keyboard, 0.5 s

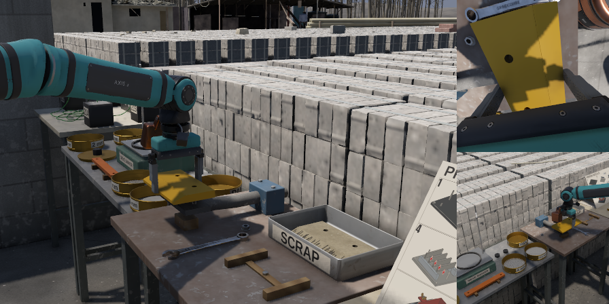R -128 396 1206, 0 100 0, -88 0 -48, 104. Camera 511, 0 25 97, 100 1 0

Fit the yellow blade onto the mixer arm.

> a1 f21 x10
